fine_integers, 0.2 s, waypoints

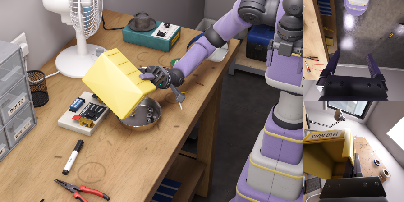R 312 -414 183, 84 -24 48, -32 50 81, 3. L 276 -20 325, 0 0 -100, 0 100 0, 68. Camera 1372 116 1072, -70 -33 -64, -42 91 -1
31175,-41449,18338,7270,8251,8012,281,27632,-1978,32460,-8,-31395,-44,6800

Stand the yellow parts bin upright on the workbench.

33658,-40279,18723,6828,9849,7690,0,27645,-1979,32463,-6,-31401,-30,6800
